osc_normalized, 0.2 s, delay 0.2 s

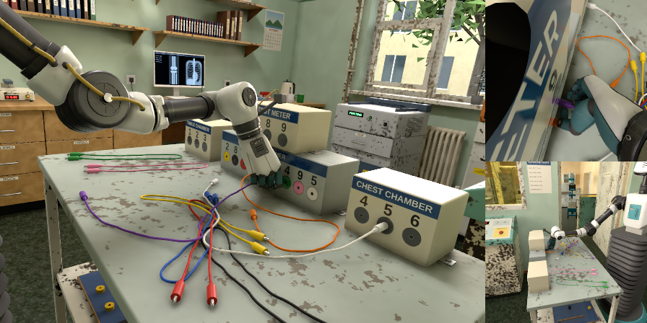R 582 -490 837, 56 15 -82, -43 -79 -44, 11, tips 17 28 106, 17 66 108, 6 43 72, -10 40 63, -21 40 56. Base. Camera -163 -793 1109, 86 44 -27, 47 -88 8

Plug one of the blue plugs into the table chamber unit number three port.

[-0.010, -0.003, 0.010, 0.000, 0.000, 0.000, 0.77, 0.000, 0.000, 0.000, 0.000, 0.000, 0.000, 0.000, 0.000, 0.000, 0.000, 0.000, 0.000, 0.000, 0.000, 0.000, 0.000, 0.000, 0.000]
